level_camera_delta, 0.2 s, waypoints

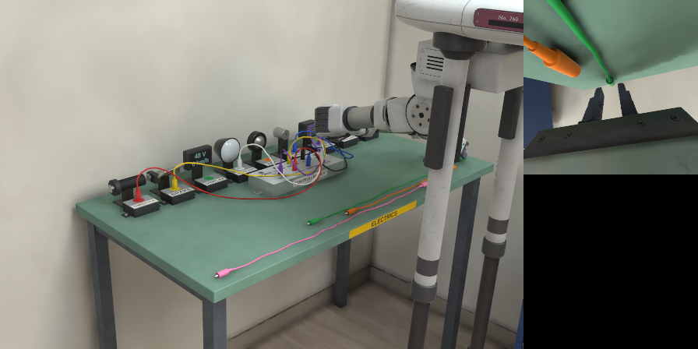R 663 701 1985, 60 58 56, -68 0 73, 26. Base. Camera 732, 0 37 93, 100 -1 0

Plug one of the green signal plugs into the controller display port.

R507513509500500500500 B500500500
